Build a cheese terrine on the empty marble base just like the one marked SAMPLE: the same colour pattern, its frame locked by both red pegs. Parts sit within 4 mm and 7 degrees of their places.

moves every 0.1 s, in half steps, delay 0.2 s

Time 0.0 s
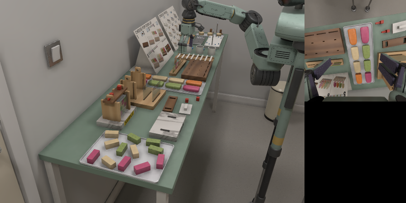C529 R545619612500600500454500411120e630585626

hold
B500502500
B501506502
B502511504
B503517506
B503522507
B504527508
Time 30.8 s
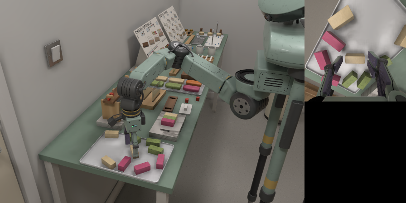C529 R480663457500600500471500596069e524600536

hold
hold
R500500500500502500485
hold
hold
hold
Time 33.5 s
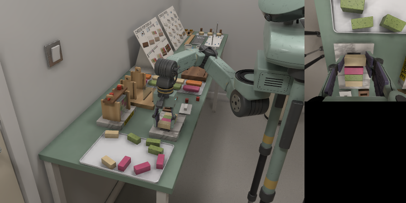C529 R511658491500600500405500533055e562612564

hold
R503506506500498500500
R508510511
R508508511
R504506509
R504504505
R503502502
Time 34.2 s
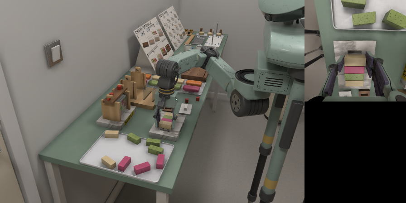C529 R512660493500600500405500532055e564614565

R503502499
hold
R500502500
hold
hold
R500500500500500500513
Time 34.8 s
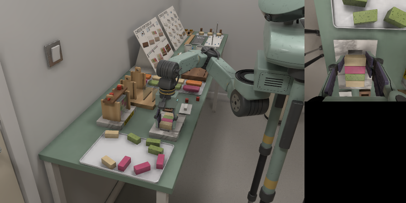C529 R513660493500600500405500532055e565614566

hold
hold
hold
hold
hold
R500492500e504486500
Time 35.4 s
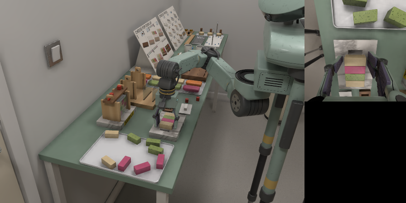C529 R513660493500600500405500532069e565614566

R498474499e507458495
R490464476500490500500e484444484
R477470439500476500500
R463480411500466500500
R459490401500462500500
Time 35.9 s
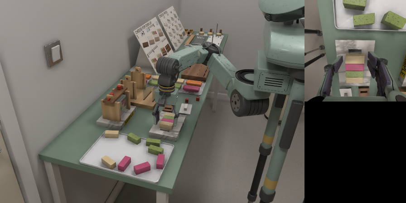C529 R512656492500600500404500529069e564607564

R459498401500462500500
R461506402500464500500
R461512402499464502500
R459516401499462502500
R457518400499460502500
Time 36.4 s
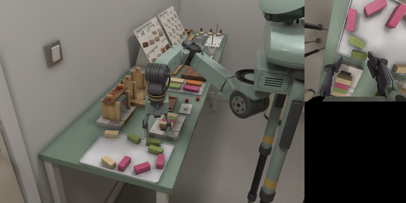C529 R500654463501600501400501493069e532602544

R458516403497462501500
R465514414497468501500
R473510437499476502500
R484506463499486502500
R494502485499494502500
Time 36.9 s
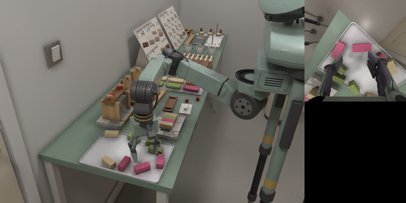C529 R490658438501600500408501460069e514604523

hold
R499502502
hold
hold
hold
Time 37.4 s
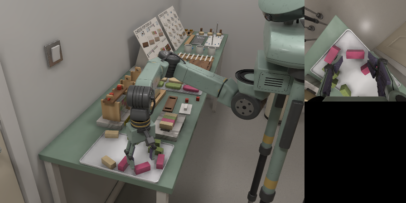C529 R489658435500600500410500456069e513605522

hold
R500512500
R500526500
R500534500
R500530500
R500518500
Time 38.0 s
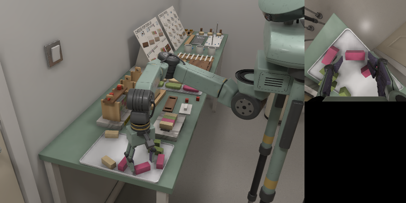C529 R489663435500600500410500456069e513607522

hold
hold
hold
R500500500500500500485
hold
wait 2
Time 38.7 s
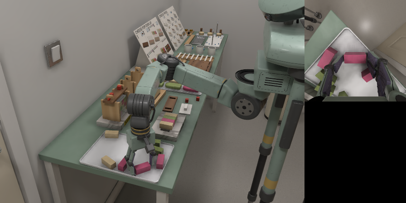C529 R489665435500600500410500456067e513608522

hold
hold
R500490500
R502474501
R509464521500506500500
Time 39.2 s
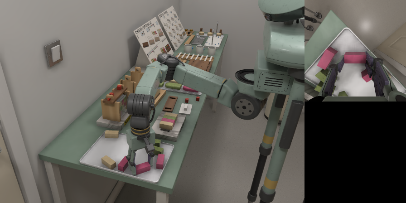C529 R489665435500600500410500456055e513608522

R521464557500516500500
R531468584498524499500
R536474591500528500500
R537478594501528498500
R538480597501528498500e576502577
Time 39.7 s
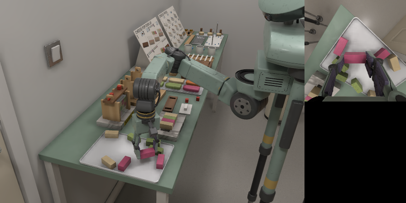C529 R495656451499600499404499471055e524603536

R538482597501528498500
R538480597501528498500
R537482594501528498500
R539488595501530498500
R539494599501530498500
